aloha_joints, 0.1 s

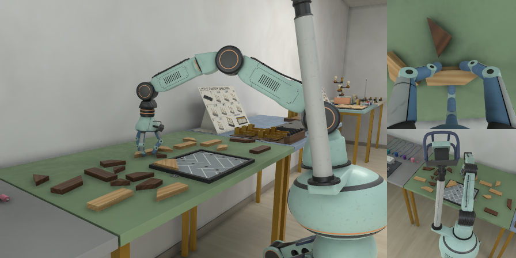R joints -23 43 63 -6 62 -28, 574 246 817, 4 0 -100, 60 80 2, 48, tips 0 -30 145, 26 12 145, -32 19 147. Torso joints 147. Base. Camera -335 1126 1130, 59 -79 -17, -80 -61 2
[-0.404, 0.745, 1.100, -0.107, 1.077, -0.488, 0.34, 0.000, -0.030, 0.145, 0.026, 0.012, 0.145, -0.032, 0.019, 0.147, 0.147, 0.000, 0.000, 0.000]

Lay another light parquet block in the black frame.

[-0.405, 0.731, 1.091, -0.106, 1.099, -0.489, 0.22, 0.000, -0.025, 0.144, 0.017, 0.012, 0.143, -0.018, 0.010, 0.143, 0.147, 0.000, 0.000, 0.000]
